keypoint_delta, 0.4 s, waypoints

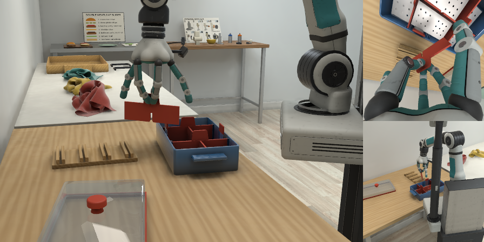R -74 224 1068, -3 100 -9, -26 -9 -96, 1, tips 0 -7 145, 90 -29 145, 6 7 147, -6 7 147, -90 -29 145. Base. Camera 1262, 0 26 97, 100 0 0

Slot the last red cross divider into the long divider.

R602494518503500496521500504t500514491i500500500m489487489r510488490l499499500 B500500500
